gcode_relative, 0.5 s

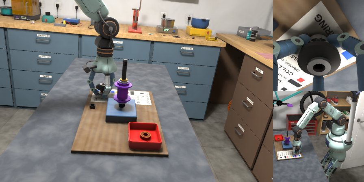R 477 211 889, -1 -1 -100, -44 90 0, 30, tips 0 -23 146, 19 11 146, -21 12 146. Base. Camera 606 -622 1271, 0 92 -40, 99 4 9

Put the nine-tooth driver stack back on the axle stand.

G91 G1 X0.6 Y0.7 Z83.9 A0.0 B0.0 C0.0 S15.3
M100 (thumb) 0.0 2.0 -0.8
M100 (index) -3.1 -1.8 -2.0
M100 (middle) 3.8 -2.0 -1.9
